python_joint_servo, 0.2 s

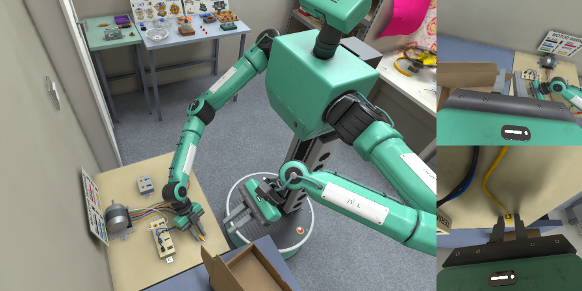R joints 55 -2 -77 53 92 -61 -71, 580 194 16, -23 59 -77, -93 -37 -1, 21. L joints 117 77 -112 134 51 -64 -111, 558 342 382, 77 0 -64, 1 -100 1, 17. Torso joints 720. Base. Camera 750 586 1034, -32 -58 -75, -90 43 5
right.servo_j([0.966, -0.038, -1.344, 0.920, 1.599, -1.069, -1.238])
right.gripper.move(0.021)
left.servo_j([2.037, 1.340, -1.957, 2.345, 0.892, -1.117, -1.941])
left.gripper.move(0.017)
torso.move(0.720)
base.move(0.000, 0.000, 0.000)

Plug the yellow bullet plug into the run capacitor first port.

right.servo_j([0.966, -0.039, -1.344, 0.918, 1.600, -1.070, -1.240])
right.gripper.move(0.000)
